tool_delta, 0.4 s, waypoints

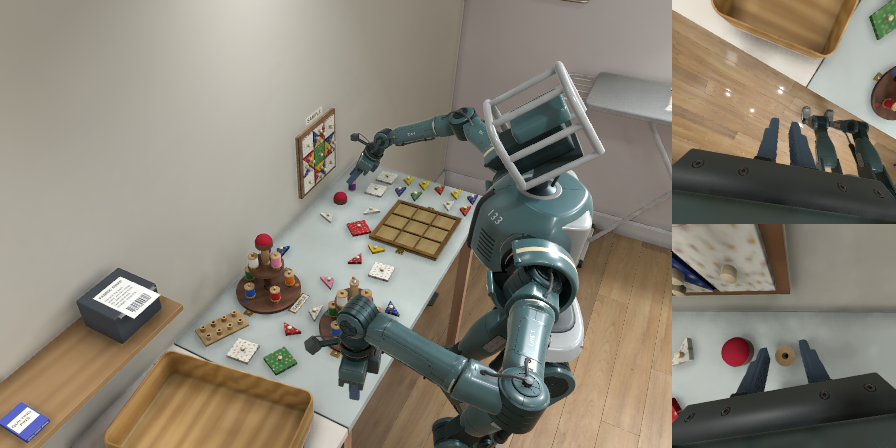R 50 1188 1809, -53 84 14, 25 0 97, 42. L 33 994 741, 0 100 0, 23 0 97, 15. Base. Camera 1241, 0 61 79, 100 1 0

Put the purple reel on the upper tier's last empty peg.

R489500516500500499500 L500501500500500500500 B500500500
